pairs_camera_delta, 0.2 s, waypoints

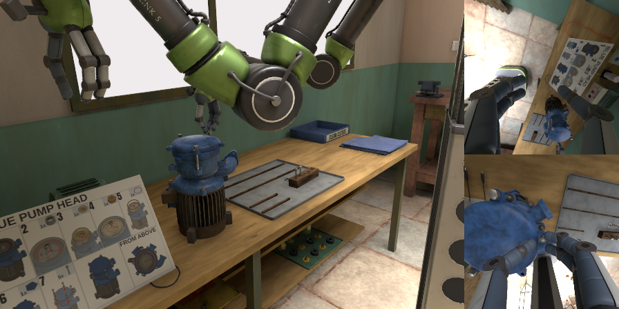R -79 -92 1112, 5 93 37, 53 -34 78, 13, tips 0 -18 145, 12 12 145, -12 12 146. L -242 -101 522, 4 95 32, -84 -14 52, 50, tips 0 34 145, 12 -33 147, -12 -33 146. Base. Camera 592, -4 -95 -31

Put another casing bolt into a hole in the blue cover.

R: position x=+0 y=-3 z=+0 grip=-1 thumb thumb_x=+0 thumb_y=+2 thumb_z=+0 index index_x=+0 index_y=+1 index_z=+1 middle middle_x=+0 middle_y=+2 middle_z=+0 | L: position x=+0 y=+0 z=+0 rotation rx=-0.1 ry=+0.0 rz=+0.0 grip=-1 thumb thumb_x=+0 thumb_y=+0 thumb_z=+0 index index_x=+0 index_y=+0 index_z=+0 middle middle_x=+0 middle_y=+0 middle_z=+0 | base forward=+0 left=+0 turn_left=+0.0
